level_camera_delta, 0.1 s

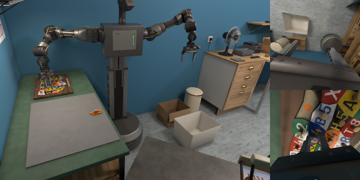R -730 685 1362, 0 100 0, 54 0 84, 30. L 494 461 1501, 0 100 0, -94 0 -35, 110. Base. Camera 718, 2 46 89, 100 -4 0

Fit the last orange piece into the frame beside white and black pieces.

R500491500 L500500500 B500500500
